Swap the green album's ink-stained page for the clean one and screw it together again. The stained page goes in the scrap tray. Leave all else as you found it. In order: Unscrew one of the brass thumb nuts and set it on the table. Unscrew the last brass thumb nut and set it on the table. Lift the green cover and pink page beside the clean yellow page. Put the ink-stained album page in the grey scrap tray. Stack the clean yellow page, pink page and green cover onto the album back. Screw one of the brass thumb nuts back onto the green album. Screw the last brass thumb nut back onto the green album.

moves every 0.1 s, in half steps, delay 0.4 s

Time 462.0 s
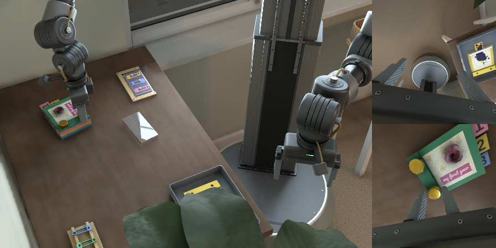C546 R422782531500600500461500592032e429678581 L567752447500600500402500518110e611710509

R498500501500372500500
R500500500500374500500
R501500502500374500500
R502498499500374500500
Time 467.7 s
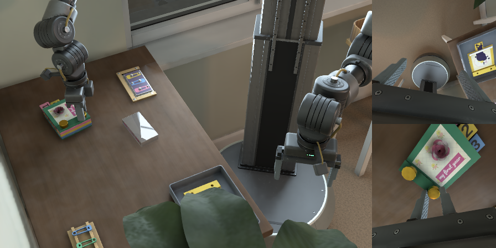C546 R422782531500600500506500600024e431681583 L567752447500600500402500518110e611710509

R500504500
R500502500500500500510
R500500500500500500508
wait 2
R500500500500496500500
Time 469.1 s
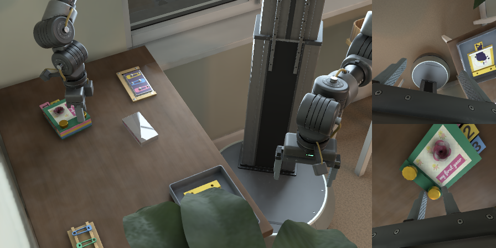C546 R422782531500600500486500599032e430680583 L567752447500600500402500518110e611710509

R501500502500372500500
R503500501500370500500
R500498500500370500500
R500500500500370500500
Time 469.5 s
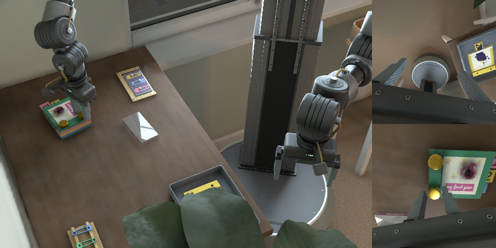C546 R422782531500600500416500554032e427675580 L567752447500600500402500518110e611710509

R500500500500370500500
R500500500500372500500
R500498500500372500500
R500498500500370500500
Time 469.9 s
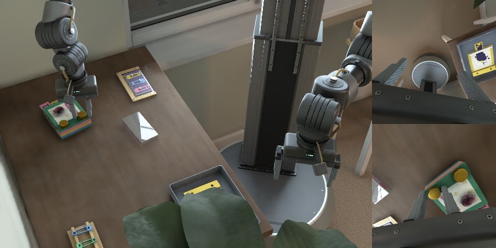C546 R422782531500600500404500471032e424671577 L567752447500600500402500518110e611710509

R500500500500370500500
R500500500500370500500
R500500500500370500500
R500498500500372500500
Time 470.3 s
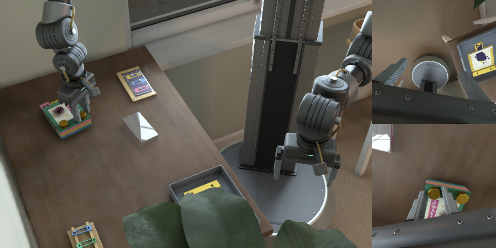C546 R422782531500600500460500408032e422668574 L567752447500600500402500518110e611710509

R500500500500372500500
R502500499500370500500
R503500501500370500500
R503498501500370500500
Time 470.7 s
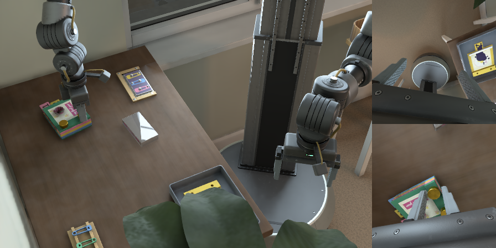C546 R421782531500600500546500411032e421666572 L567752447500600500402500518110e611710509

R500498500500372500500
R500500500500376500500
R498500501500390500500
R500500500500412500483
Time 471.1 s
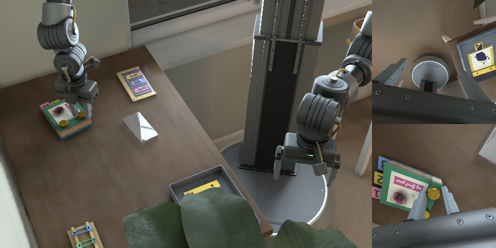C546 R422782531500600500597500478032e420664570 L567752447500600500402500518110e611710509

R500500500500448500500
hold
hold
hold
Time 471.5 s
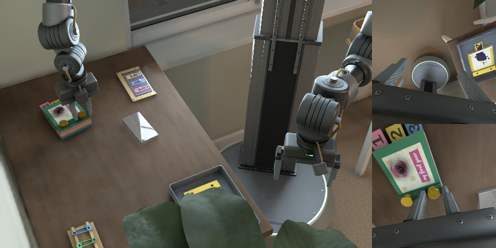C546 R422782531500600500583500556032e419662568 L567752447500600500402500518110e611710509

hold
R500500500500504500500
R500502500500528500500
R500506500500560500500
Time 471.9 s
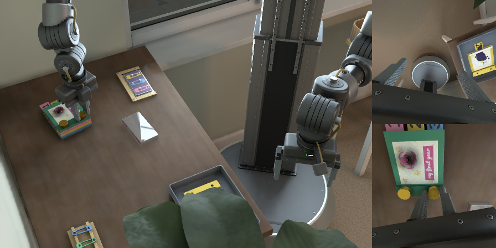C546 R422782531500600500568500574024e419662567 L567752447500600500402500518110e611710509

R500506500500594500500
R500506500500614500500
R501506502500626500500
R501506502500630500500e504508507
R501506502500632500500
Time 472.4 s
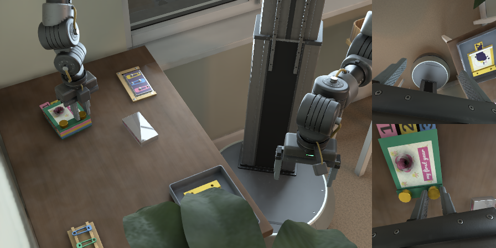C546 R422782531500600500580500560024e419662568 L567752447500600500402500518110e611710509

R501506502500630500500
R501506502500630500500
R501506502500630500500
R501506502500630500500
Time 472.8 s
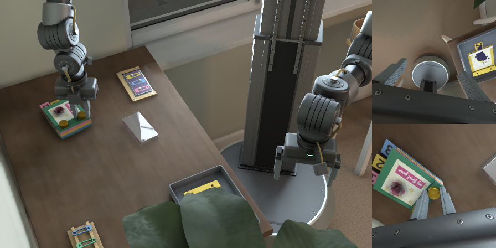C546 R421782531500600500599500484024e420664569 L567752447500600500402500518110e611710509

R503506501500632500500
R503506501500632500500
R502506499500632500500
R502506499500630500500
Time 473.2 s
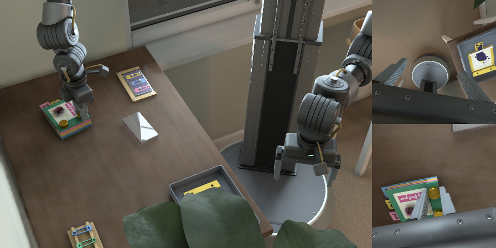C546 R421782531500600500552500415024e421666571 L567752447500600500402500518110e611710510

R502506499500630500500
R500506500500630500500
R500506500500632500500
R500508500500632500500
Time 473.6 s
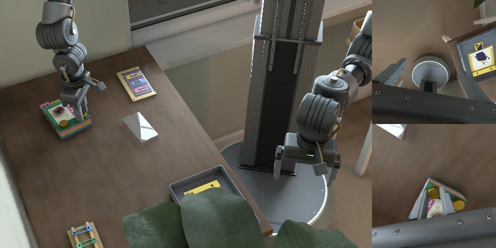C546 R421782531500600500467500406024e422668574 L567752447500600500402500518110e611710509

R500508500500630500500
R500508500500630500500
R500508500500632500500
R500508500500630500500e518524513
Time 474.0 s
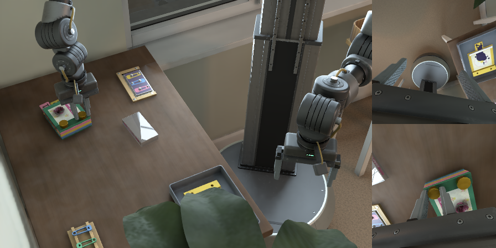C546 R422782531500600500407500464024e424672577 L567752447500600500402500518110e611710509

R500508500500632500500
R500508500500632500500
R500508500500628500500
R500508500500612500500
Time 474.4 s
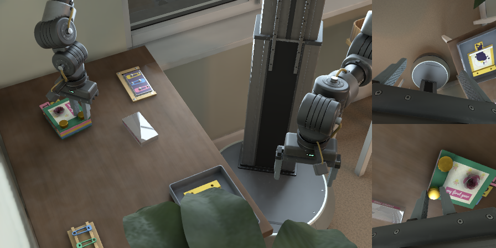C546 R422782531500600500412500548024e427676580 L567752447500600500402500518110e611710509

R500508500500588500500
R500508500500552500500
R500508500500524500500
hold
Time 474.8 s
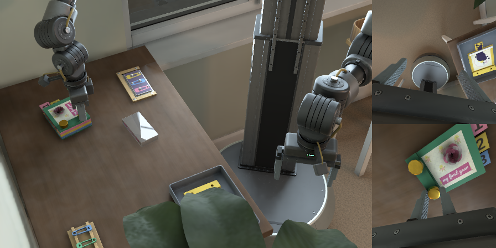C546 R422782531500600500480500598024e431681583 L567752447500600500402500518110e611710510

hold
R500504500
R500500500500500500510
R500500500500500500508
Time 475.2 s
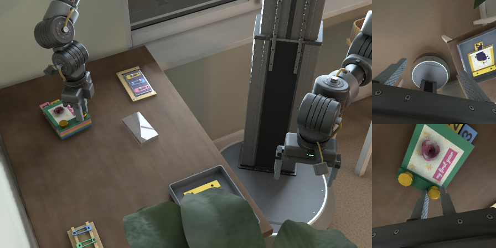C546 R422782531500600500521500598024e433684584 L567752447500600500402500518110e611710510

hold
hold
R501498502500494500500
R501498502500472500500
